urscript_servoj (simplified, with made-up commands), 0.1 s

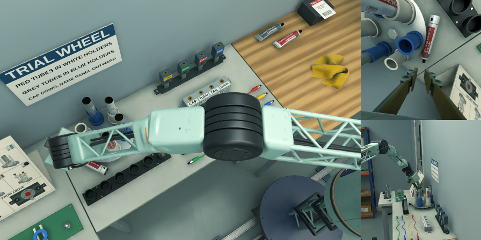R joints -55 72 52 152 -36 38, 774 904 982, 44 14 -89, -57 80 -16, 26. Torso joints 332. Base. Camera 263 751 2099, 31 -24 -92, -53 -85 4
servoj([-0.9628, 1.2631, 0.9154, 2.6492, -0.6357, 0.6573])
rq_move(218)
set_torso([0.332])
set_base([0.000, 0.000, 0.0000])

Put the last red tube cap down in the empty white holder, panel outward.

servoj([-0.9596, 1.2751, 0.9284, 2.6334, -0.5969, 0.7317])
set_base([0.000, 0.000, -0.0002])
